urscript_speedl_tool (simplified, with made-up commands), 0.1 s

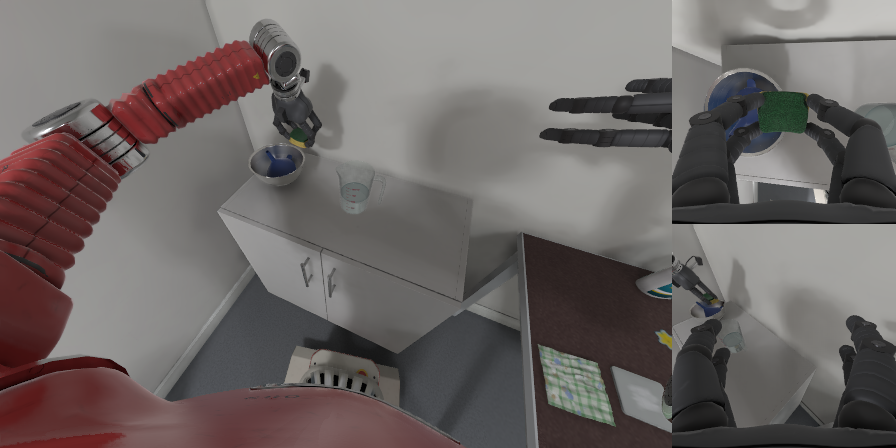R 368 151 322, -32 35 88, 94 -3 35, 126, tips 18 -74 147, 18 74 147, -18 74 147, -18 -74 147. L -102 347 594, 4 92 40, 90 14 -41, 43, tips 19 31 147, 18 -28 147, -18 -30 147, -18 32 147. Camera 533, 0 79 61, 100 0 0

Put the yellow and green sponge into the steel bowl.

right: speedl(in_tool([0.000, 0.000, 0.000, 0.00, 0.00, 0.00]), a=5)
right: rq_move(0)
right: set_thumb([0.000, 0.000, 0.000])
right: set_index([0.000, 0.000, 0.000])
right: set_middle([0.000, 0.000, 0.000])
right: set_ring([0.000, 0.000, 0.000])
left: speedl(in_tool([0.021, -0.196, 0.115, 0.01, 0.03, 0.08]), a=5)
left: rq_move(173)
left: set_thumb([0.000, 0.000, 0.000])
left: set_index([0.000, 0.000, 0.000])
left: set_middle([0.000, 0.000, 0.000])
left: set_ring([0.000, 0.000, 0.000])
